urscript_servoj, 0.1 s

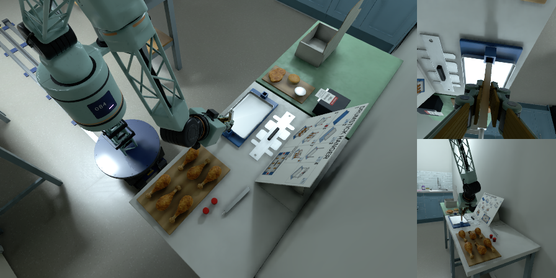R joints -3 43 119 75 47 -155, 694 271 140, -1 70 -71, -100 -1 1, 13. Torso joints 225. Base. Camera 982 -157 956, -32 35 -88, 74 67 -1
servoj([-0.0492, 0.7577, 2.0699, 1.3026, 0.8182, -2.6977])
rq_move(236)
set_torso([0.225])
set_base([0.000, 0.000, 0.0000])

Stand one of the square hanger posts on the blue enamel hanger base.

servoj([-0.0467, 0.7633, 2.0717, 1.3082, 0.8177, -2.7084])
rq_move(255)
set_base([0.000, 0.000, -0.0001])
